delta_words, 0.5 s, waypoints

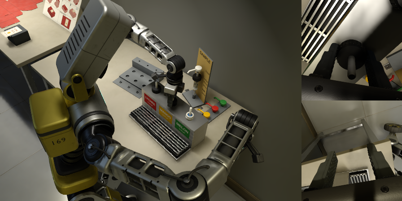R 272 818 505, 0 100 0, -76 0 -65, 50. L 95 894 868, -2 100 1, 40 0 92, 44. Base. Camera 1062, 0 72 70, 100 0 0

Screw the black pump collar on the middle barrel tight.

R right 1 tipaway 0 L right 5 down 1 near 2 cw 60 tipright 1 close 6 B500500500
